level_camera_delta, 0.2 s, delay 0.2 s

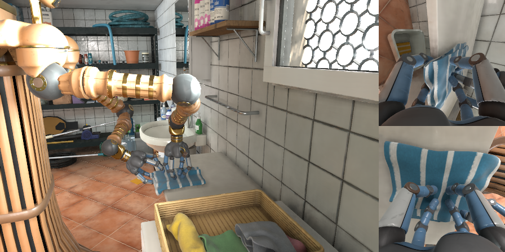R -70 587 1280, -2 100 -1, -93 -1 38, 35, tips 0 -29 179, 26 0 178, 0 26 178, -24 -1 178. L -173 597 1322, 78 58 21, 22 -57 79, 62, tips 0 41 179, 40 0 179, -1 -41 179, -41 0 179. Base. Camera 611, 0 25 97, 100 1 0

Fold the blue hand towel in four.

R499501503500493500501t500500500i501500501m500501500r498501501 L500500500500500500499i500500500r500500500 B500500500
